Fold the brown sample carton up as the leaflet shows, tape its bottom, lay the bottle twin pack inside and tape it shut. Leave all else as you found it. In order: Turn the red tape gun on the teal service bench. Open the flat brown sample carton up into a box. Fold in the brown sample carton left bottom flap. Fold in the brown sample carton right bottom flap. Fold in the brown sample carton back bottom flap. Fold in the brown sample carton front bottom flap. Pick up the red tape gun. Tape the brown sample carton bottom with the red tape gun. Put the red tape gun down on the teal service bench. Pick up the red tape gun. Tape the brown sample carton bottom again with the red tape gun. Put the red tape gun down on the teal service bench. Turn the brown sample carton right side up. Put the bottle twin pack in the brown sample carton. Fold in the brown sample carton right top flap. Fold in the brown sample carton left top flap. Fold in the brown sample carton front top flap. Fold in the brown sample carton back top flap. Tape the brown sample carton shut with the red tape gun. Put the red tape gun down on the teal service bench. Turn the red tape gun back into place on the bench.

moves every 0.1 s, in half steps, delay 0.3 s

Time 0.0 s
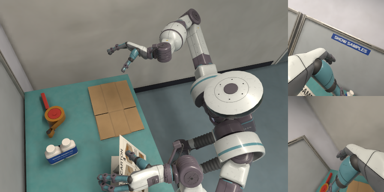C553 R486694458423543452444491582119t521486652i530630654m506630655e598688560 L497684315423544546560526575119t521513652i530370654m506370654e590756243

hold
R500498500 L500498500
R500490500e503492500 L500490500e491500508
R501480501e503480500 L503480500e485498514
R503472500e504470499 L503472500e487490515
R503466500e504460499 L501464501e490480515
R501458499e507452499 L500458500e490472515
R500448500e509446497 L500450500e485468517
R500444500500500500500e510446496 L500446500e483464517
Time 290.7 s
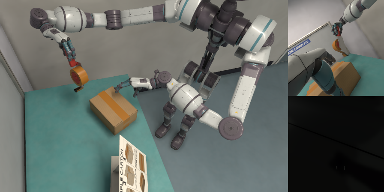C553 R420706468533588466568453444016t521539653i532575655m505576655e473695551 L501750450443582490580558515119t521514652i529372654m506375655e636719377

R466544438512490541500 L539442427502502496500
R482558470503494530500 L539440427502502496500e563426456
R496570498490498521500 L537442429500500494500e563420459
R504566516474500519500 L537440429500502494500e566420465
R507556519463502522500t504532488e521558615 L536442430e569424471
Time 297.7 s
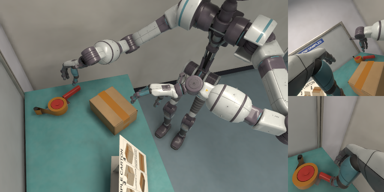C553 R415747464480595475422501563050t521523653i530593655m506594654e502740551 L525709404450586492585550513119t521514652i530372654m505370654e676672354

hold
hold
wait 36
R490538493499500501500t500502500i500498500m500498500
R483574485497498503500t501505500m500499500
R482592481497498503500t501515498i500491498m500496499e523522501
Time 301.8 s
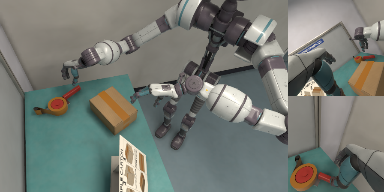C553 R415748464480595476423500564050t521523653i530593655m506594654e502740550 L525709404450586493585550513119t521514652i530372654m505370654e676672354

R483580483496498504500t500502500i500498500m500498500e518516499
R488566487t500499500m500500501e516514499
R495556491t500507499i500495500m500497500
R497550494t500498500i500499500m500499500
R496544493t500499501i500499500
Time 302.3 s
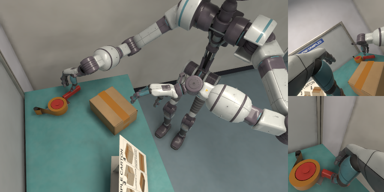C553 R412763461479594474423500563036t522532652i530587654m506590654e506744549 L525709404450586492585550513119t521514652i530372654m505370654e676672354

R496528496t500494501i500503500m500499500
hold
hold
Rt500501500i500499500
Rt500505500i500497500m500496500
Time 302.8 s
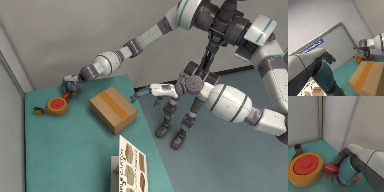C553 R410775459479594474422500563038t521530653i530587654m506589654e509747548 L525709404450586492585550513119t521514652i530372654m505370654e676672354

hold
Rt500504500i500497500m500496500
Rt500503500i500497500m500496500
Rt500503500i500497500m500496500
Rt500503500i500497500m500496500
Rt499500500i500497500m500496500
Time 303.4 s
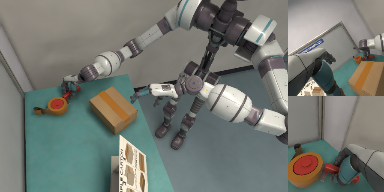C553 R410775459478594473423500563032t522533653i530585654m506584654e509747548 L525709404450586493585550513119t521514652i530372654m505370654e676672354

Rt499498500i500497500m500496500
R500500500t500498500i500497500m500496500
Rt500499500i500497500m500496500
Ri500497500m500496500
Ri500497500m500496500
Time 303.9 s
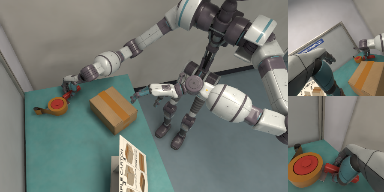C553 R410775459478594473423500563025t521534653i530580654m506578654e509747548 L525709404450586493585550513119t521514652i530372654m505370654e676672354

Ri500496500m500501500
hold
Ri500496500
Rt501507499i500498499m500498499
Rt502519496i500490497m500493498
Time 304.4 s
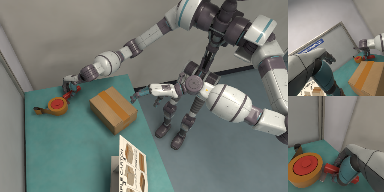C553 R410775459478594473423500563021t521533653i530575654m506575654e509747548 L525709404450586492585550513119t521514652i530372654m505370654e676672354

Rt503530490i499483493m501490496
Rt503531489i499481492m501490496
Rt503531489i499479492m501489496
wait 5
R487498495500486500500
R472496491500470500500
R464496488500464500500
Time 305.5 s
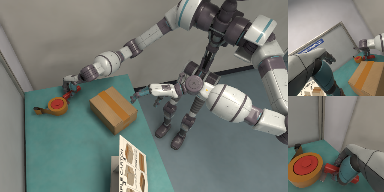C553 R410775459478594474423500563016t521536653i529573654m506573654e509747548 L525709404450586493585550513119t521514652i530372654m505370654e676672354

R465494486497464500500e474470528
R466496485497462500500
R465494484499462501500
R465498481500462500500
R465496481499462499500
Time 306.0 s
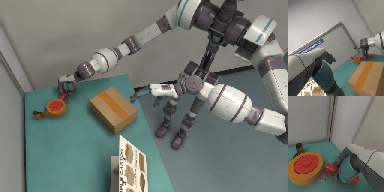C553 R404775456485594470410500545016t522536653i528573654m506572654e505742552 L525709404450586492586550513119t521514652i530372654m505370654e676672354

R464496479497462500500
R465498478497462500500
R465498475497462500500
R467496474499462501500
R465496472499462501500
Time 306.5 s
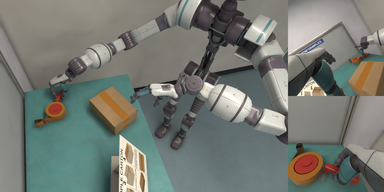C553 R396775451496594467401500513016t522536653i528573654m506572654e498735555 L525709404450586492585550513119t521514652i530372654m505370654e676672354

R465496472497462500500
R467496471497464500500
R470498468499464501500
R470498465499462501500t502532488
R471498467500464500500t501524492i501485494m500492497
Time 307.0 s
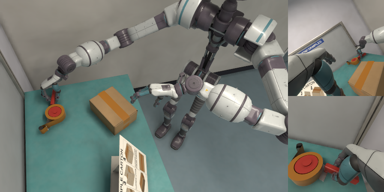C553 R387775445507594467402500479016t522536653i528573654m506572654e491727549 L525709404450586492585550513119t521514652i530372654m505370654e676672354

R481496480499478499500t500508498i500495498m500497499
Rt500499500i499500500m501500500
Ri499501500m500501500
R501496501i500501500
Rt500500499i500501500m500501500
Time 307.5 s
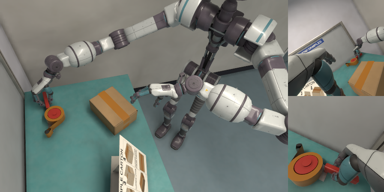C553 R380775437517594470412500452017t522535653i529573654m506572654e484720535 L525709404450587492586550513119t521514652i530372654m505370654e676672354

Rt500498500i500503500m500503500
Rt500495500i500509500m500510500
Rt500492500i501511500m500512500
R500500500t500493500i501511500m500511500
Rt500497500i501506500
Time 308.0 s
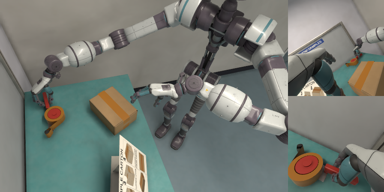C553 R380774437517594470412500452022t521533653i528576655m506575654e484720535 L525709404450586492585550513119t521514652i530372654m505370654e676672354

Rm500503500
R500494500t500501500
R499460501
R497420506
R494394508e479466528
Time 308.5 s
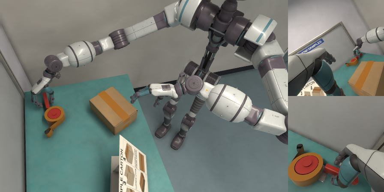C553 R380774437517594470412500452043t521526653i529589655m506589654e484720535 L525709404450586493585550513119t521514652i530372654m505370654e676672354

R495396513
R494400514
R493404513
R494438508
R498478504
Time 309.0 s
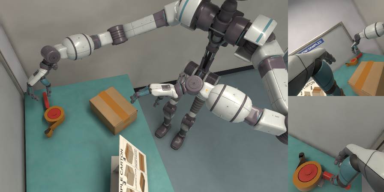C553 R380756439516594470412500452042t521526653i529589655m506589654e481714540 L525709404450586493585550513119t521514652i530372654m505370654e676672354

hold
hold
hold
hold
hold
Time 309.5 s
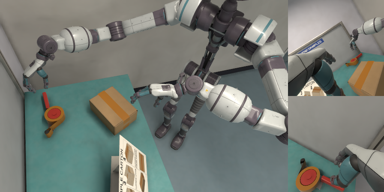C553 R379743441517594470412500452042t521526653i529589655m506589654e479710542 L525709404450587493586550513119t521514652i530372654m505370654e676672354

hold
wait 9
R504496502500502500500m500501500
R529478513500514500500t500496500i500504500m500504500
R556458527500526500500t500493500i500508500m500507500
R571446537501532501500t500490500i500510500m500510500
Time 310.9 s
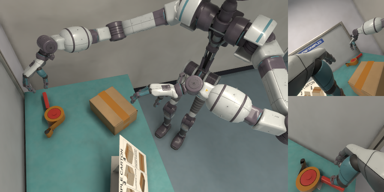C553 R379743441517594470412500452042t521526653i529589655m506589654e479709542 L525709404450586493585550513119t521514652i530372654m505370654e676672354

R575444536500532500500t500490500i500510500m500510500
R573448533499534499500t500493500
R571450532500534497500
R571450532503532497500
R573448530503532497500
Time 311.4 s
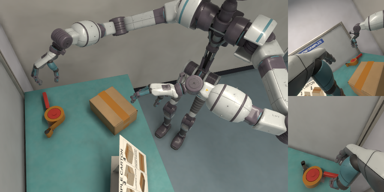C553 R393731448508594466403499475066t521515653i529601655m506602655e482711559 L525708404450586493585550513119t521514652i530372654m505370654e676672354

R573446533501534499500
R569450531500532497500e501488521
R543468520501520499500
R515488507503506497500
hold
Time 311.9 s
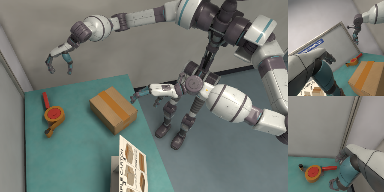C553 R412718455497594465400499505070t521513653i529603655m506603654e484711570 L525709404450586493585550513119t521514652i530372654m505370654e676672354

R497502500
hold
hold
hold
hold
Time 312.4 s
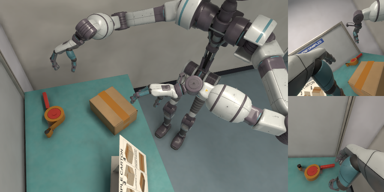C553 R415715457496594466401500511070t521513653i529603655m506603654e484709572 L525709404450587493586550513119t521514652i530372654m505370654e676672354

R500500500
hold
hold
hold
hold
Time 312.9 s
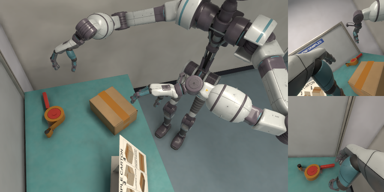C553 R415715457496594466401500511070t521513653i529603655m506603654e484709572 L525709404450586493585550513119t521514652i530372654m505370654e676672354

hold
hold
hold
hold
hold
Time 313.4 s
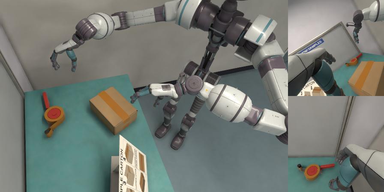C553 R415715457496594466401500510070t521513653i529603655m506603654e484709572 L525709404450586492585550513119t521514652i530372654m505370654e676672354

hold
hold
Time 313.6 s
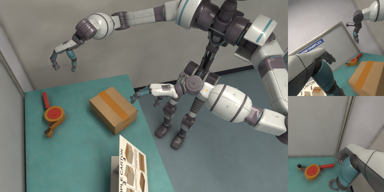C553 R415715457496594466401500510070t521513653i529603655m506603654e484709572 L525709404450586493585550513119t521514652i530372654m505370654e676672354

hold
hold
hold
hold
hold
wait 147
done
